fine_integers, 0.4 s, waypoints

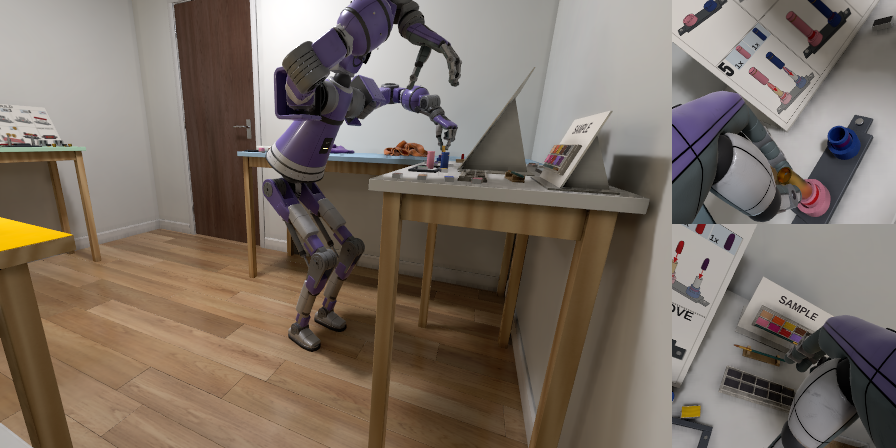R 562 -204 1076, 0 0 -100, 100 0 0, 96, tips 15 -12 123, 21 106 124, 4 106 125, -13 107 122. L 414 343 912, 5 -3 -100, -95 31 -6, 2, tips 15 -35 124, 16 -59 125, 7 -45 63, -10 -43 56. Base. Camera 910 -1029 929, -60 76 -26, 78 62 2
56163,-20396,107596,-22221,-22206,45,9600,1494,-1204,12306,2112,10564,12424,394,10632,12532,-1255,10668,12163,41353,34293,91248,-18311,25178,-794,163,1500,-3533,12358,1571,-5899,12470,690,-4492,6270,-986,-4273,5588,0,0,0

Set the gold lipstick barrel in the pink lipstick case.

56211,-20371,107581,-22221,-22205,53,9600,1492,-1200,12307,2112,10562,12425,393,10631,12533,-1256,10666,12164,41334,34311,90564,-18331,25213,-768,39,1723,-5477,11589,1890,-4018,11686,685,-4445,6313,-982,-4220,5602,-16,-27,-1
